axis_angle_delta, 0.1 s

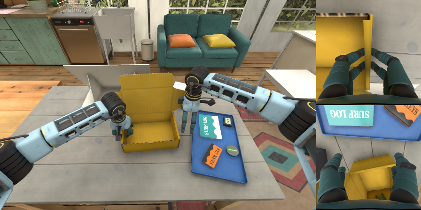R 507 -173 901, 0 0 -100, -97 23 0, 112, tips 18 -66 131, 19 66 131, -19 66 131, -19 -66 131. L 507 122 830, 14 0 -99, 0 100 0, 2, tips 18 9 131, 19 -10 131, -19 -10 131, -19 9 130. Base. Head -6 46. Camera 122 4 1394, 70 -8 -71, -10 -99 1

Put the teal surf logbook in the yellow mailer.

right position: 0.2 -3.4 -0.4; rotation: 0.00 0.00 1.00 22.8; thumb: 0.0 0.0 0.0; index: 0.0 0.0 0.0; middle: 0.0 0.0 0.0; ring: 0.0 0.0 0.0
left position: 0.0 0.0 0.0; rotation: -0.61 -0.12 0.78 0.1; gripper: 0.0; thumb: 0.0 -2.5 -1.5; index: 0.0 3.8 -2.8; middle: 0.0 3.7 -2.8; ring: 0.0 -3.6 -2.7
base: 0.0 0.0 0.0
